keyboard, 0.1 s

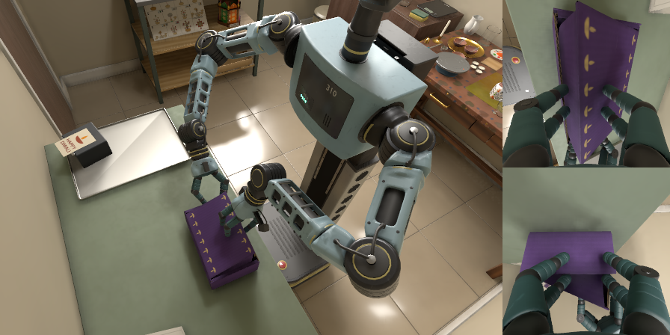R -63 852 494, 33 63 -70, 91 0 42, 45, tips 18 -31 131, 19 31 131, -19 31 131, -19 -31 131. L 8 814 385, -34 93 -16, -84 -38 -39, 46, tips 19 30 131, 19 -32 131, -19 -32 132, -19 30 131. Base. Camera 1723, 5 81 59, 100 -7 0

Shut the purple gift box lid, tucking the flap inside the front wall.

L> w1 i2 l3 x18 middle 0 2 -1
